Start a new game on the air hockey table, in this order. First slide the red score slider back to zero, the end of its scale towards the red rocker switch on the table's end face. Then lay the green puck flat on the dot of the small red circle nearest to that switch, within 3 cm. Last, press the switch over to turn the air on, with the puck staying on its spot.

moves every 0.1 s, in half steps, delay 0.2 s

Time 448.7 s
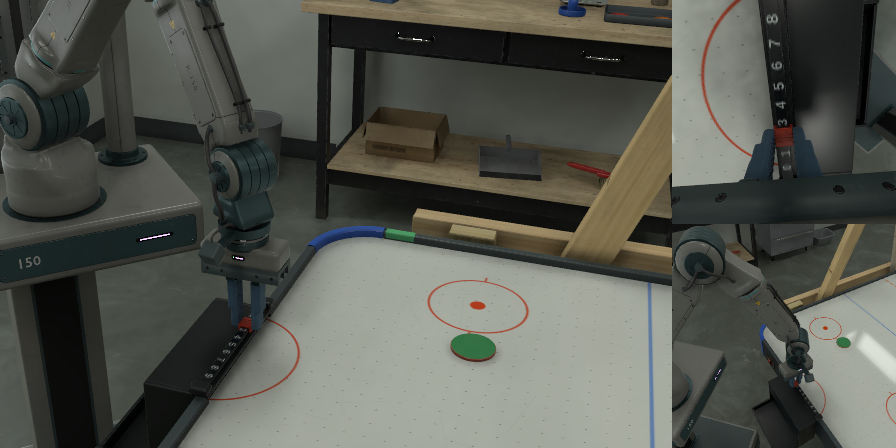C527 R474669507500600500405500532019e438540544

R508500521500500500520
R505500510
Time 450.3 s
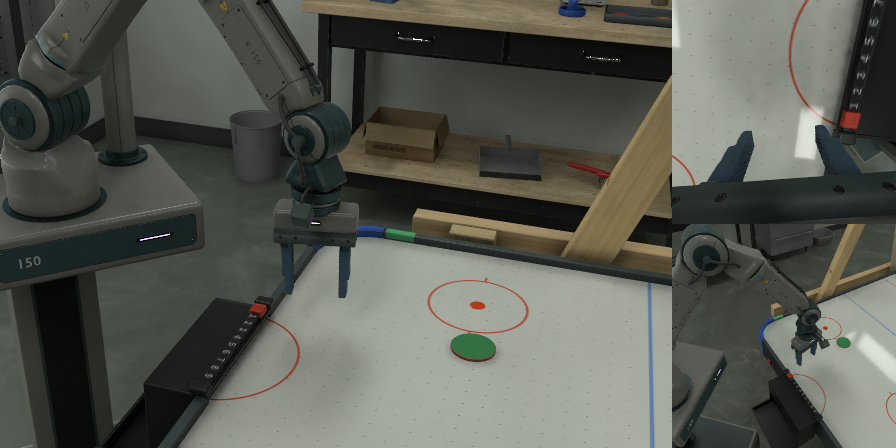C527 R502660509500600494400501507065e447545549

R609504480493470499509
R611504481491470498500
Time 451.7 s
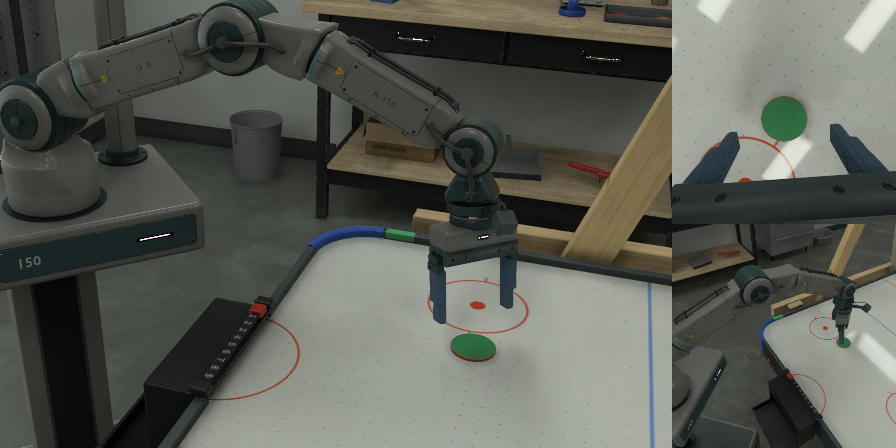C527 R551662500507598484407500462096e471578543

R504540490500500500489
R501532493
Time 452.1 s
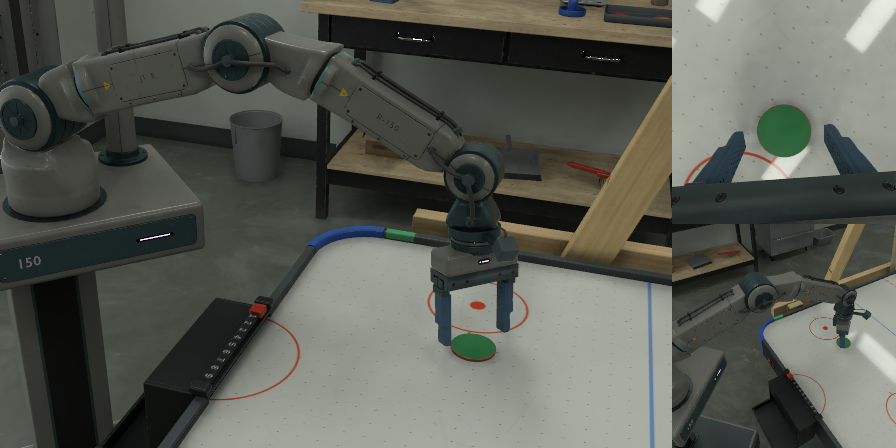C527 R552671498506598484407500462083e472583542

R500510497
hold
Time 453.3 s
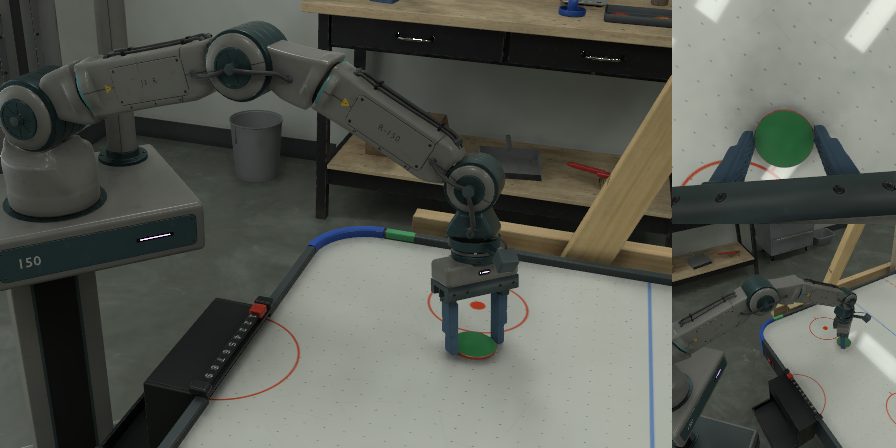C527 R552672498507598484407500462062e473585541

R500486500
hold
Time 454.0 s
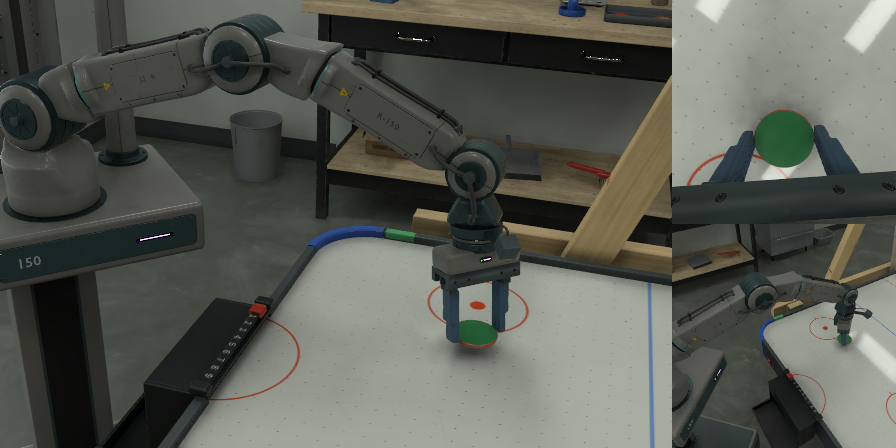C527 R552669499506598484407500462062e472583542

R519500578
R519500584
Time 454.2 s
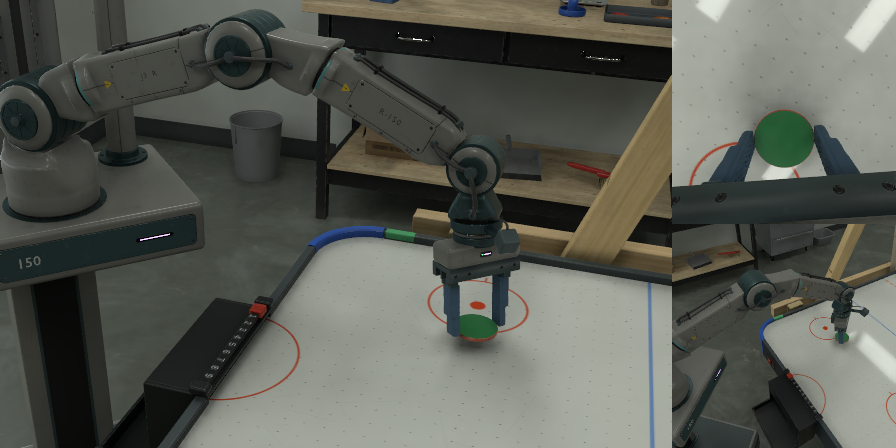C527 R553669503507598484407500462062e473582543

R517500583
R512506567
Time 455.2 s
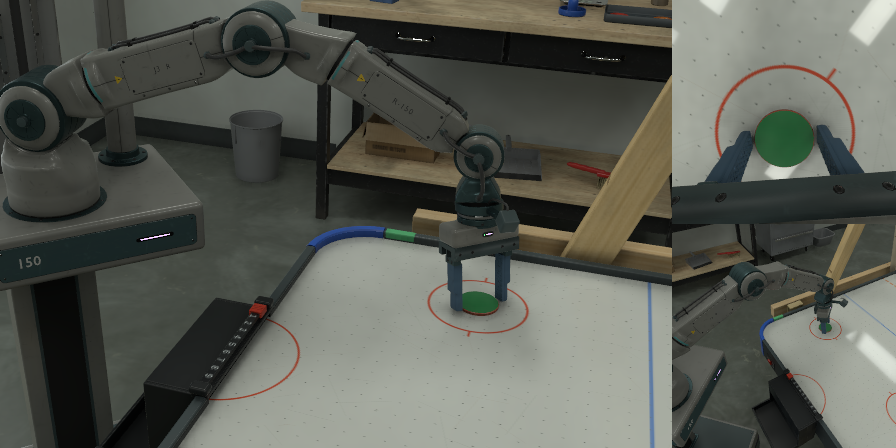C527 R558674526507598484407500462085e476582557

hold
hold
R493478502
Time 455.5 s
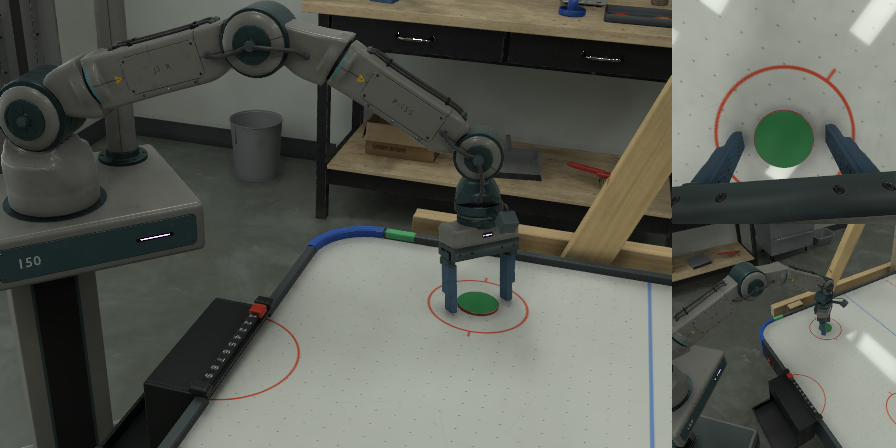C527 R558674527507599484407500462085e476582556

R482456505500496500490
R455446514500488500500
R429454522500480500486
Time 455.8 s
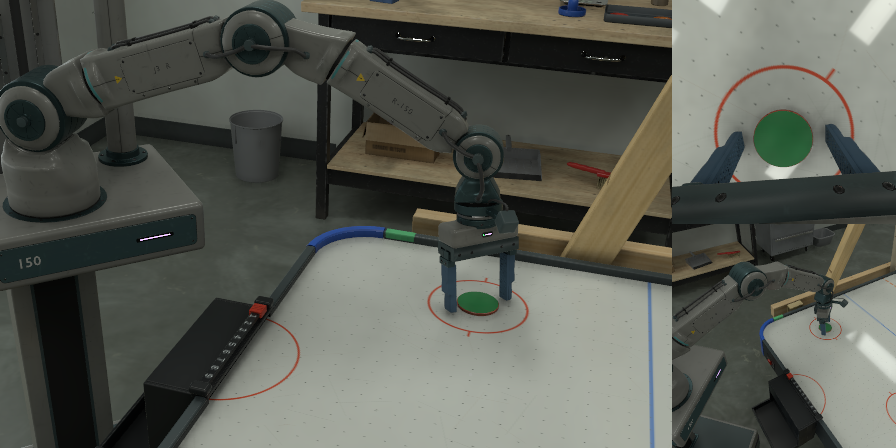C527 R557671527507598484408500462080e475578557

R411470528499470501500
R403486531499464501486
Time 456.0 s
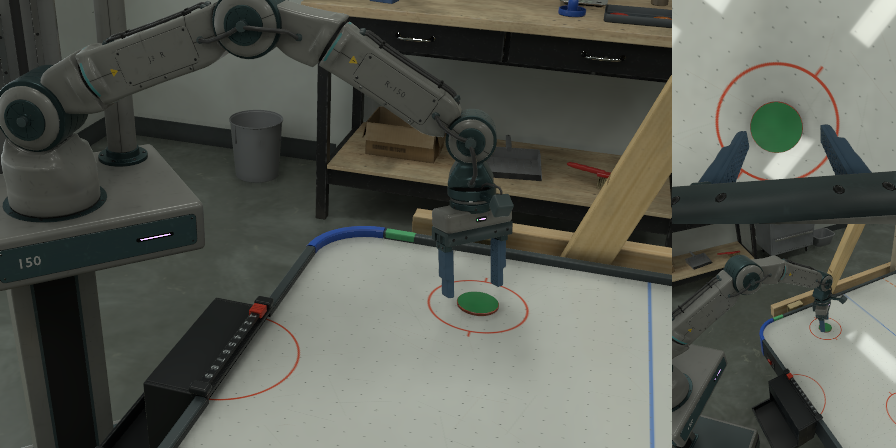C527 R554667528508598484409500458075e472573557

R401494532501464501500
R398496533501464501487
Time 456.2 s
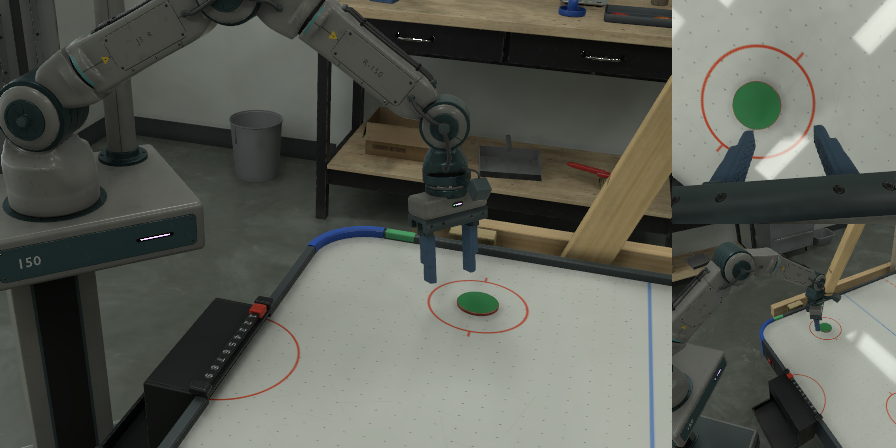C527 R541663532510598485416500446049e462557559

R398496533501464501500
R398494533499464501486
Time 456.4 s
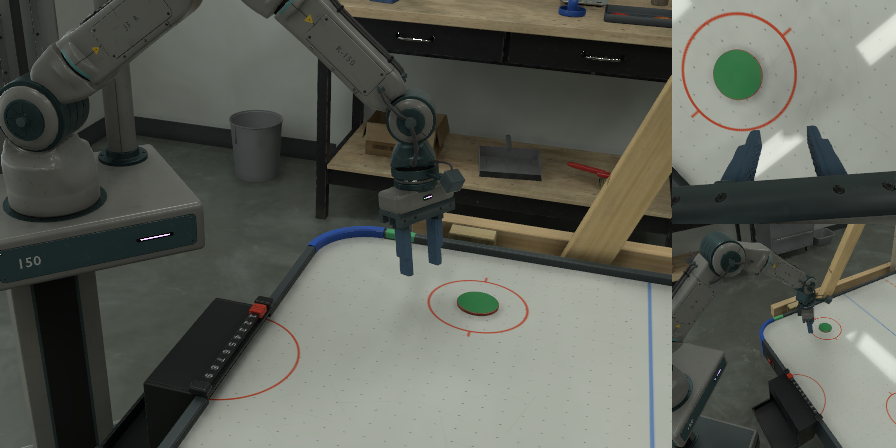C527 R531663535512598487424500435035e455549559

R398494533499464501500
R398496533501464501488
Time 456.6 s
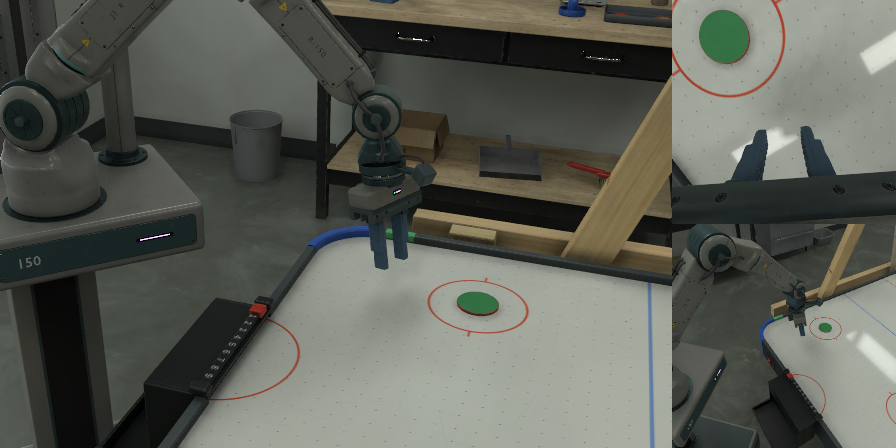C527 R522663538513598488431501427035e452546559

R398496533501464501500
R398498533501466501493
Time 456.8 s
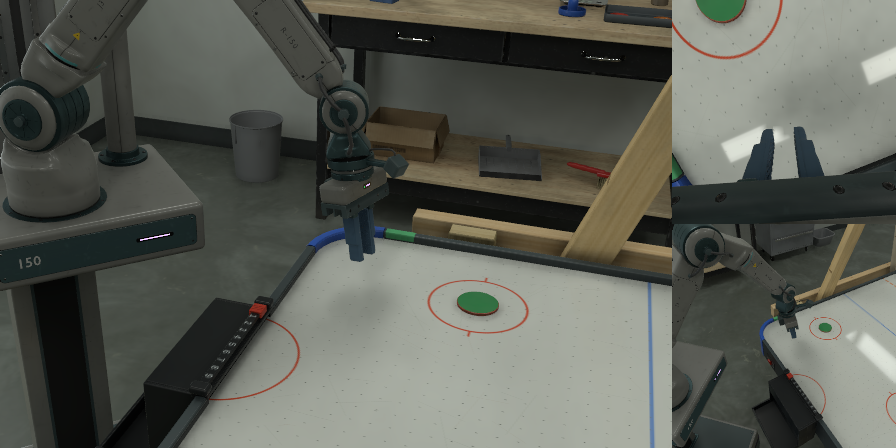C527 R509662543515598490445500416008e441538559

R403504534501472501500
R411512530500480503500
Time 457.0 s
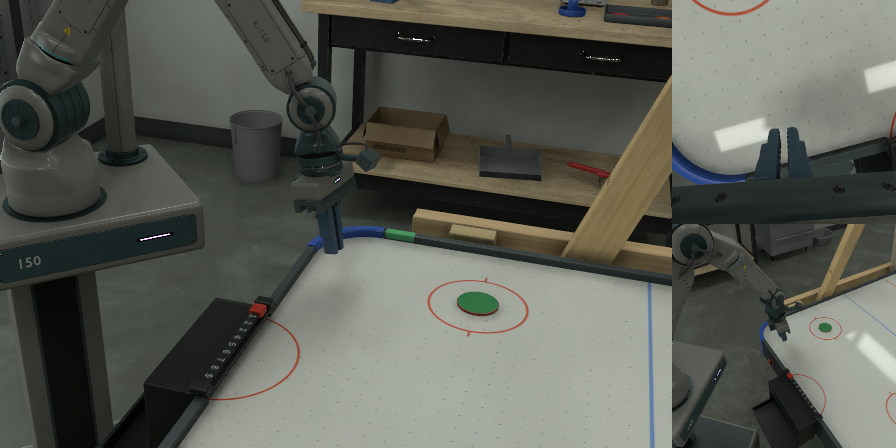C527 R498661546516598492457500410000e434533559

R429516522499490501500
R451516515500496500500
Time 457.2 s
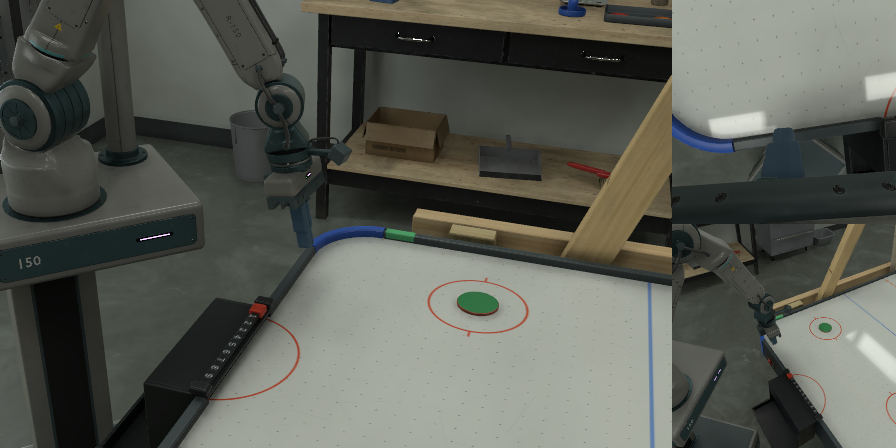C527 R487662550517598494466500406000e429531560

R475510507
hold
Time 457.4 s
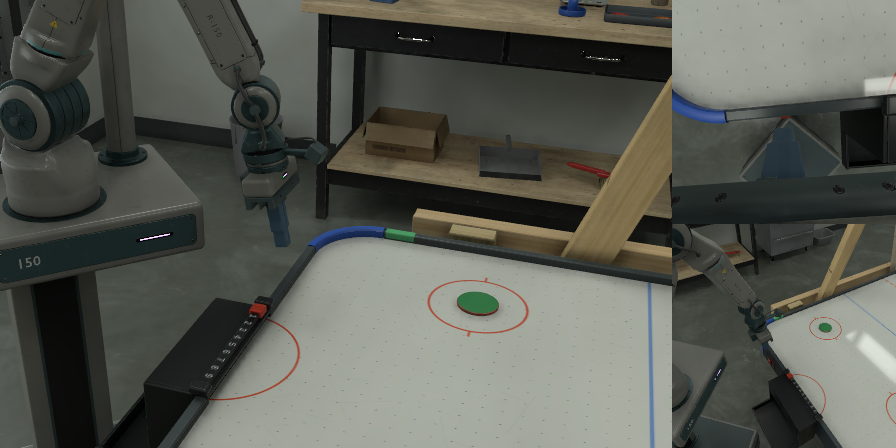C527 R480664552517598494469500405000e428530561

hold
hold
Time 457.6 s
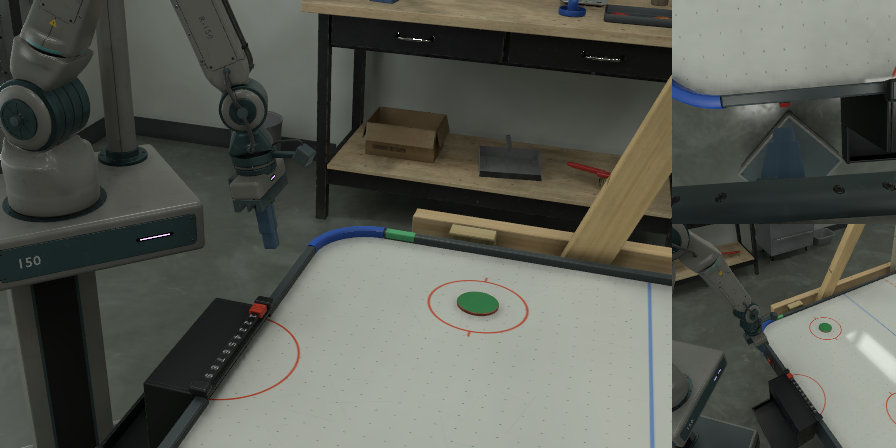C527 R478665552517598495469500405000e427530561

R497522500
R494548500
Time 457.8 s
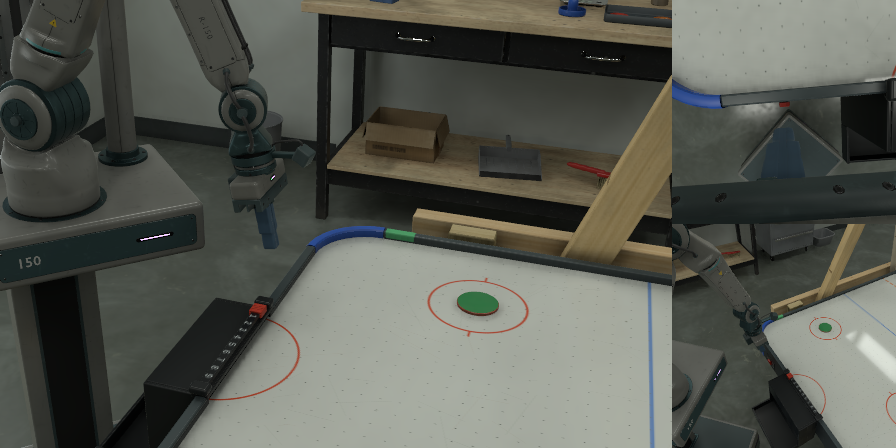C527 R478665552517598495469500405000e427530561

R493574502
R492586500
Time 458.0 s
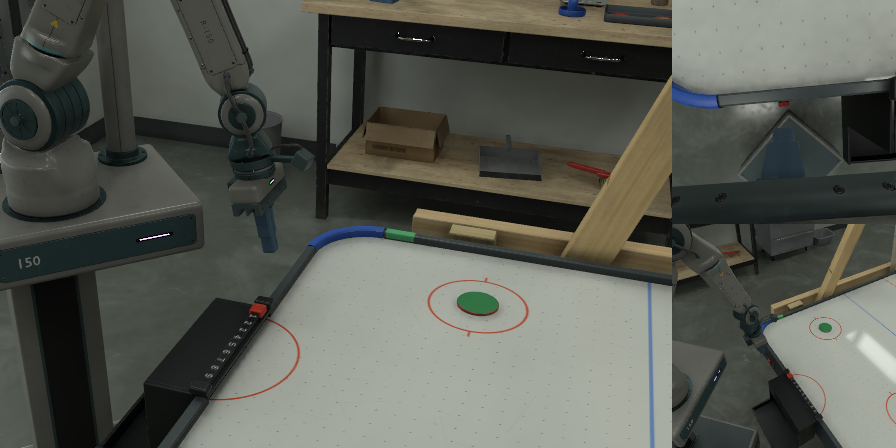C527 R478670552517598495469500405000e432532561

R498578496
R511560494
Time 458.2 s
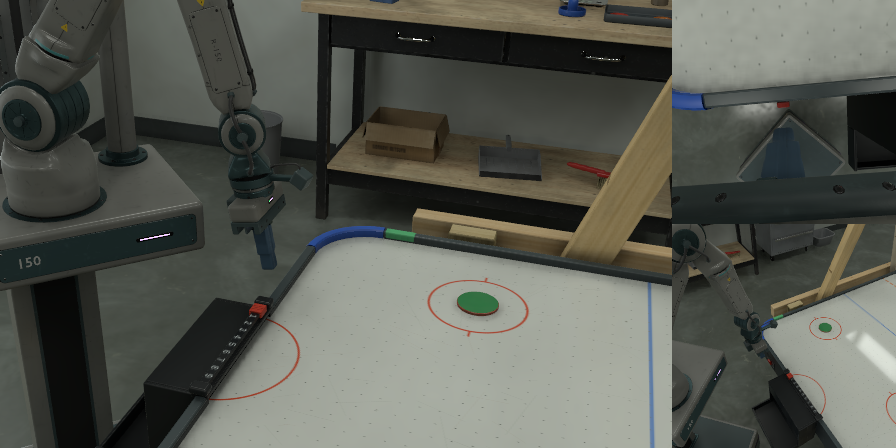C527 R477679553517598495469500405000e442538562

R521534492
R526512491
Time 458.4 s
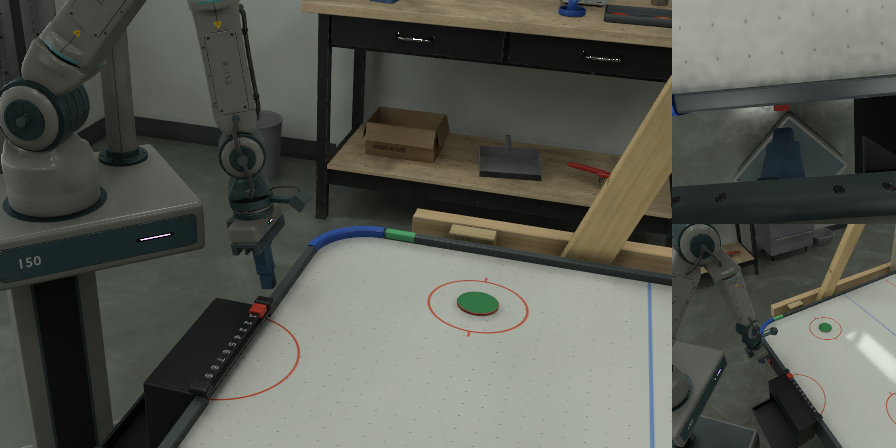C527 R477684552516599495469500405000e446541562

R521500492
R514498494
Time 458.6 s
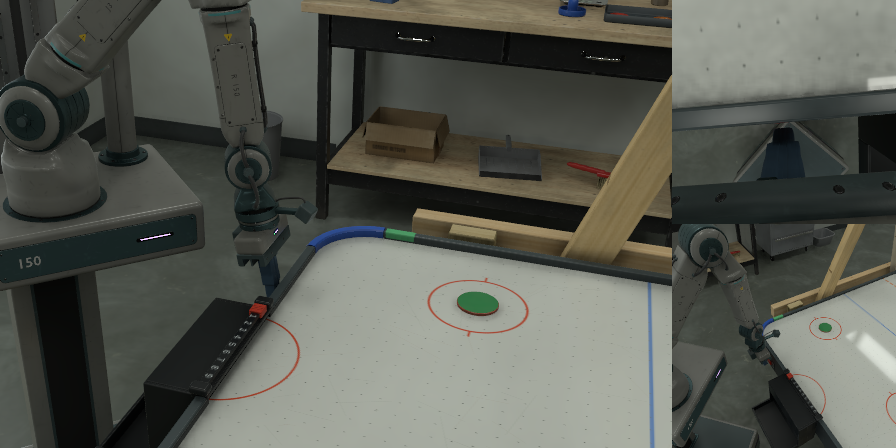C527 R481687551517598495468500405000e451545561

hold
hold
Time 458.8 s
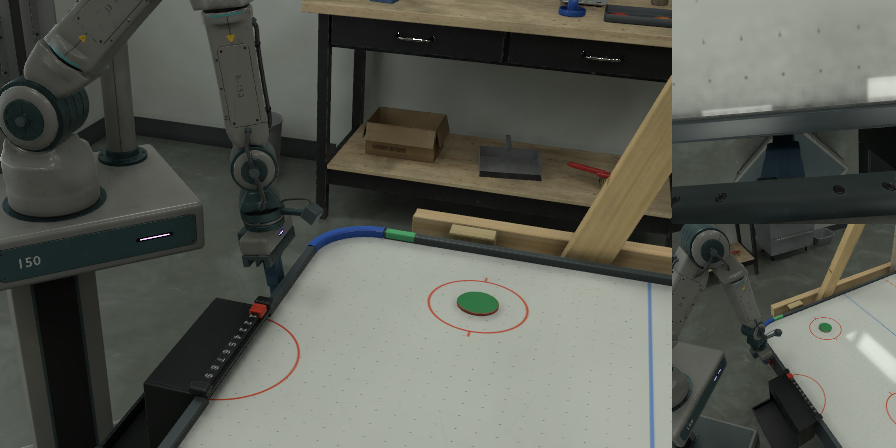C527 R481687551516599495469500405000e451545561

hold
hold
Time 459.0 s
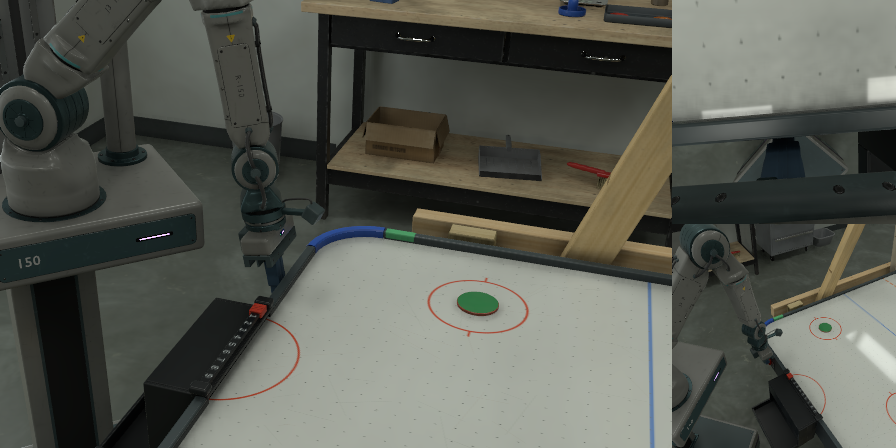C527 R482687551516599495469500405000e451545560

hold
hold
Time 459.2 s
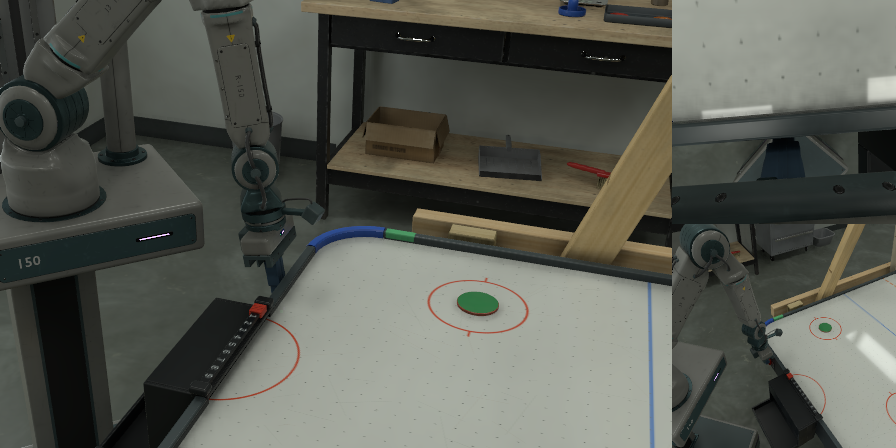C527 R482687551516599495469500405000e451545560

R508502497499500499500
hold
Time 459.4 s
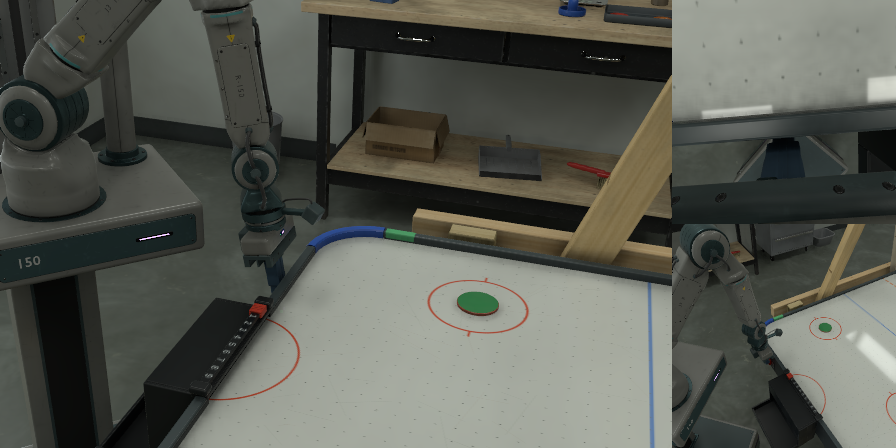C527 R482687551516599495469500405000e451545560

R500498500
R485494505
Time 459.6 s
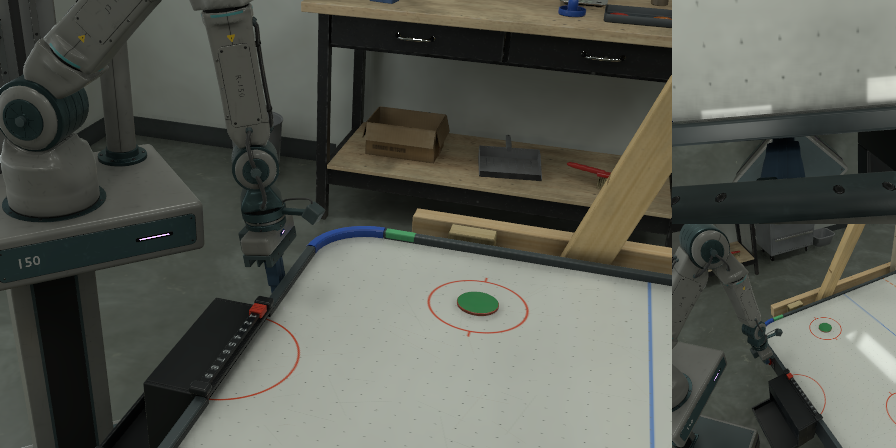C527 R482687551516599495469500405000e451545561

R467478510500500500525
R457452515500500500500
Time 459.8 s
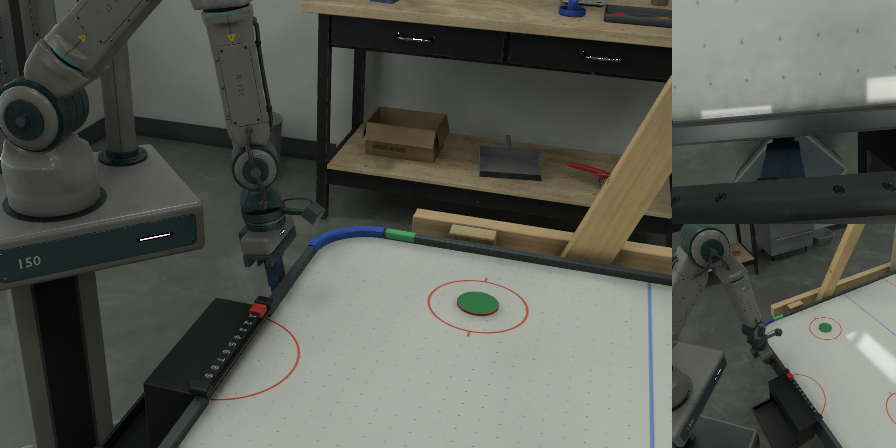C527 R481687551516599495469500405000e450544561

R464430513500500500540
R474418509500500500538
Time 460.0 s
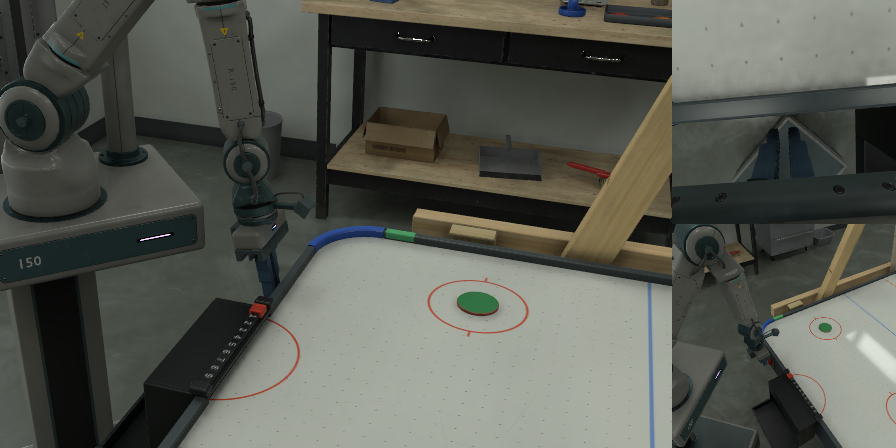C527 R476682552516599495469500405025e445540563

R482416505500500500540
R486420504500500500532
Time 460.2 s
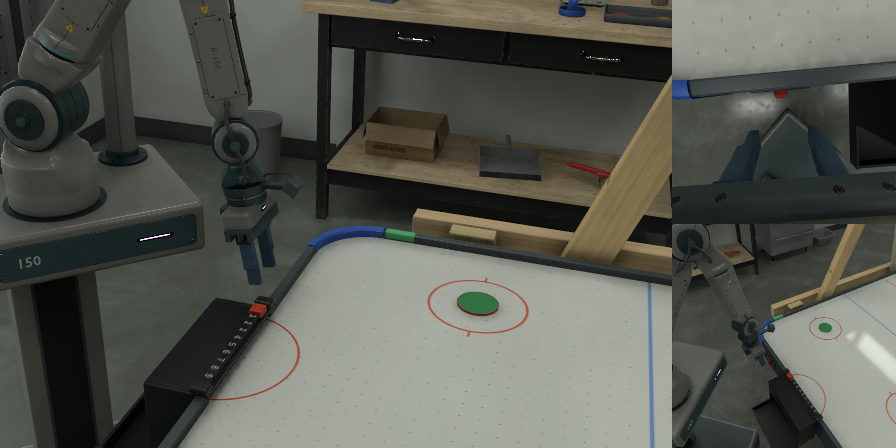C527 R473673554516598494469500405063e435533563

R489432503501500501520
R492450503
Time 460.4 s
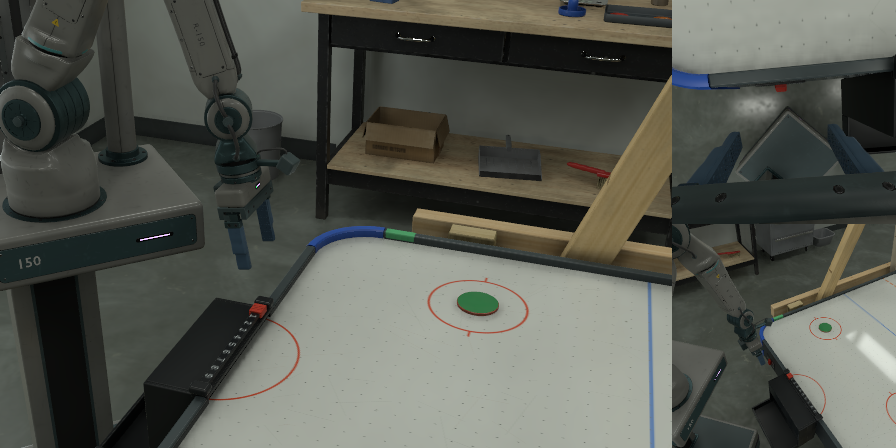C527 R472665554517598494469500405095e424528563

R496470502
hold
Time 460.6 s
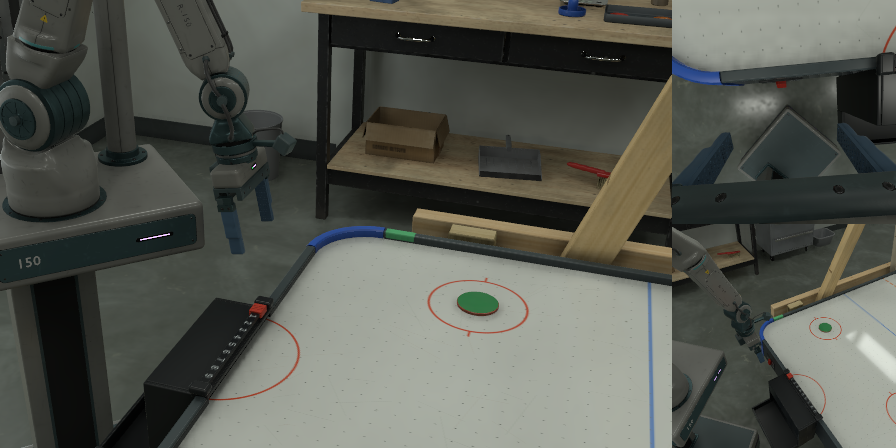C527 R470659554516599495468500405110e417526564

R500498500
hold
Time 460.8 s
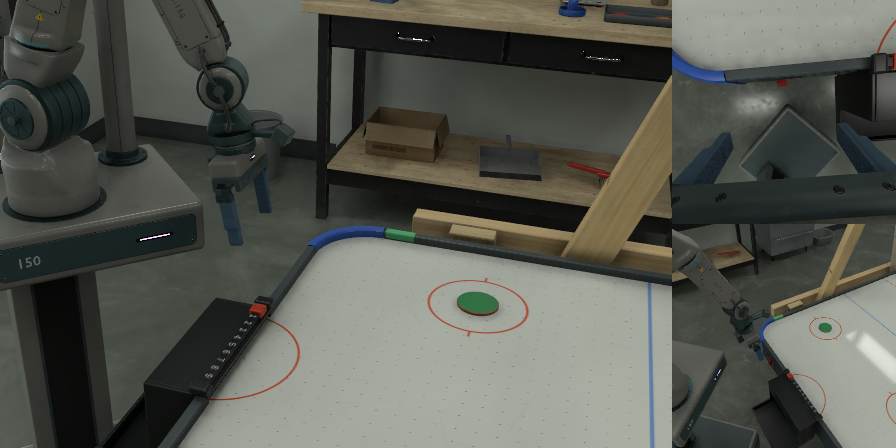C527 R470657554516599495469500405110e415525564

hold
hold
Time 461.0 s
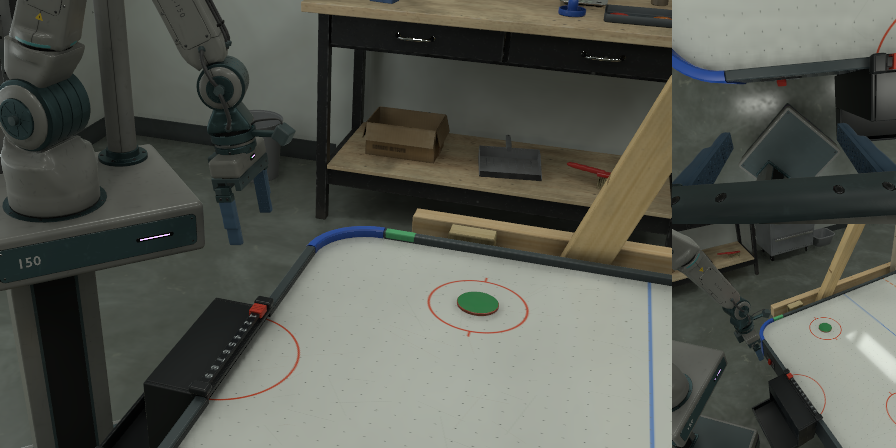C527 R470657554516599495469500405110e415525564

hold
hold
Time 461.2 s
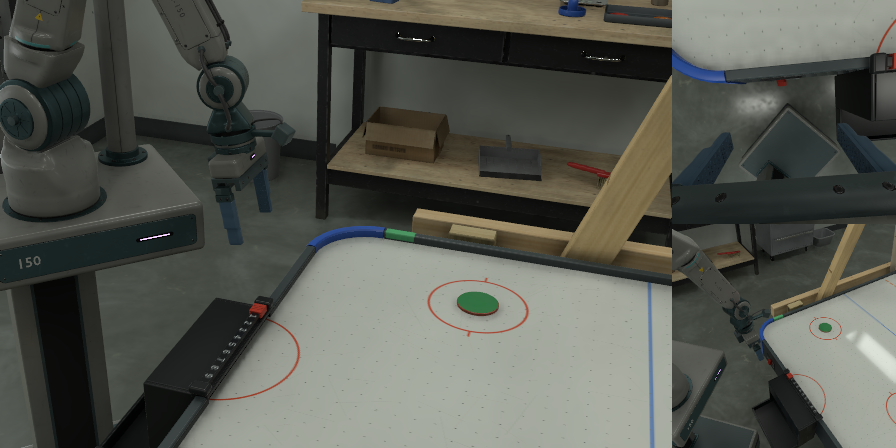C527 R470657554516599495469500405110e415525564

hold
hold
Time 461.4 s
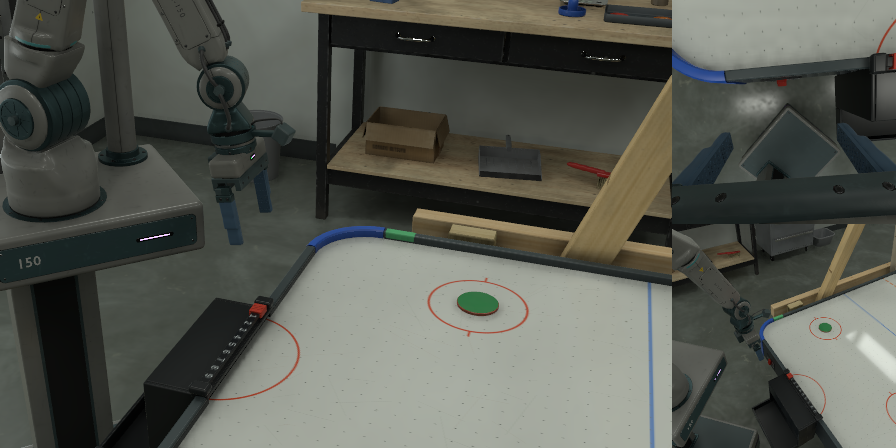C527 R470657554516599495469500405110e415525564

hold
hold
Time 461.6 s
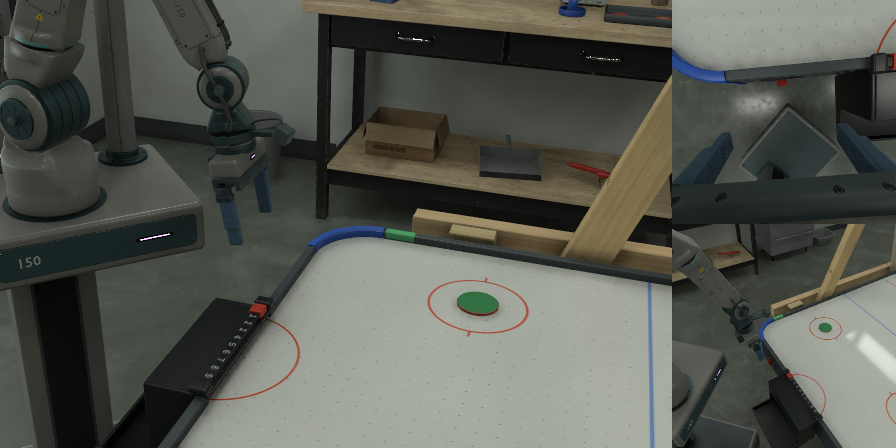C527 R470657554516599495469500405110e415525564

hold
hold
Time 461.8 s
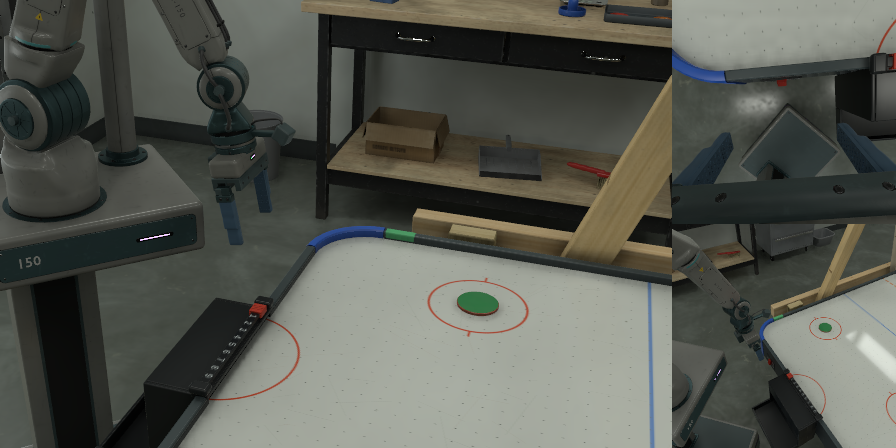C527 R470657554516599495469500405110e415525564

hold
hold
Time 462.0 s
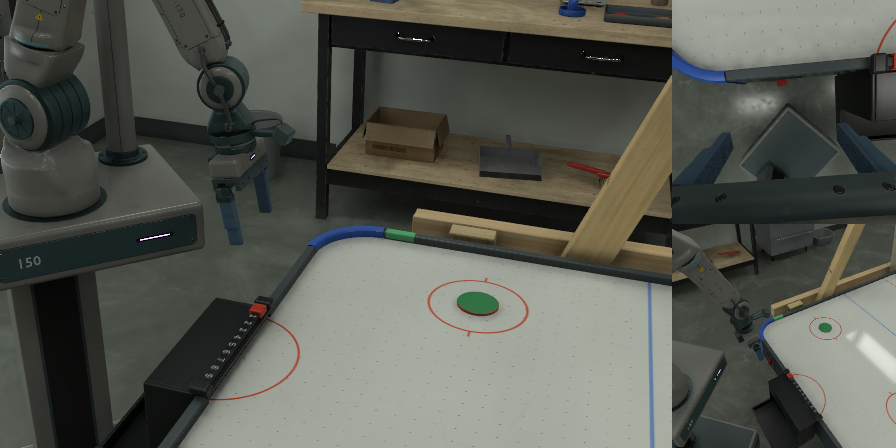C527 R470657554516599495469500405110e415525564

hold
hold
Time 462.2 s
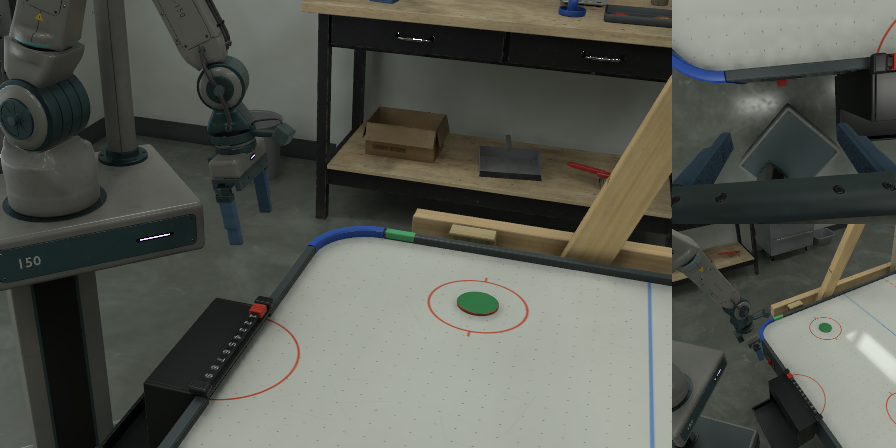C527 R470657554516599495469500405110e415525564

hold
hold
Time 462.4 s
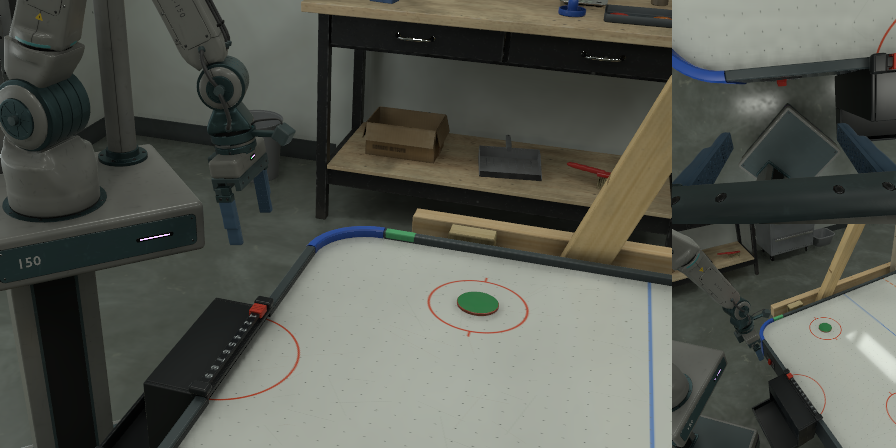C527 R470657554516599495469500405110e415525564

hold
hold
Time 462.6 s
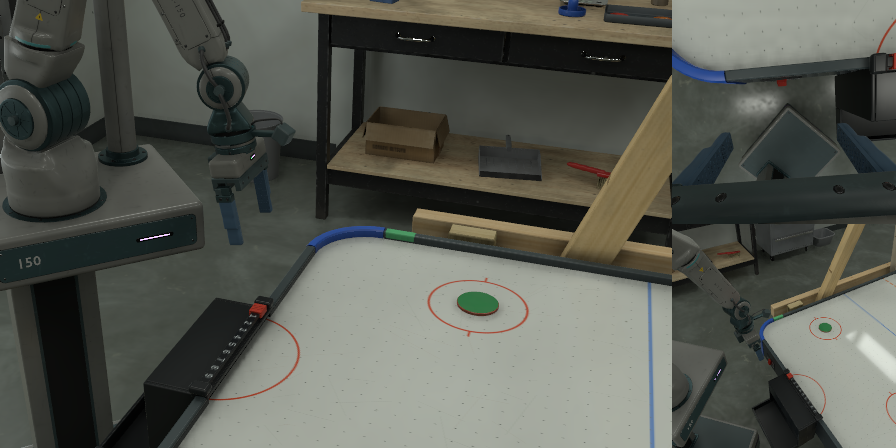C527 R470657554516599495469500405110e415525564

hold
hold
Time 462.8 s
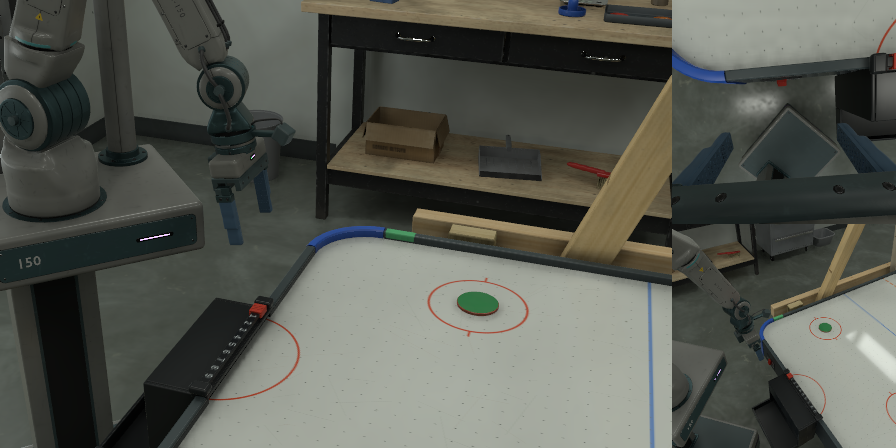C527 R470657554516599495469500405110e415525564

hold
hold
